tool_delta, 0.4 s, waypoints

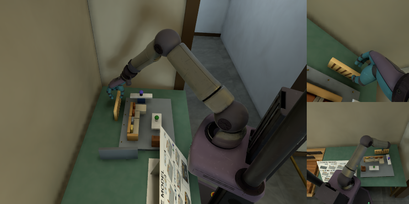R -186 772 870, 0 100 0, -100 0 0, 36, tips 15 21 125, 24 72 125, 6 72 125, -10 40 66, -22 39 60. Base. Camera 889, 3 68 73, 100 -4 0

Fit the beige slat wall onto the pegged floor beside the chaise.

R500500526499499500490t501508499i500497500m500496499r500500499l501500499 B500500500
